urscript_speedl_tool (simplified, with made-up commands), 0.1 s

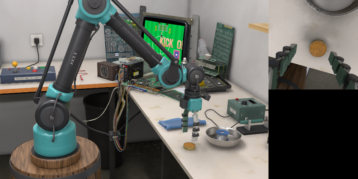R 237 653 1447, 0 100 1, 33 1 -94, 76. Camera 715, 0 31 95, 100 -1 0

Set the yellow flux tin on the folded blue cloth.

speedl(in_tool([-0.007, 0.035, 0.048, 0.00, 0.00, 0.00]), a=5)
rq_move(89)
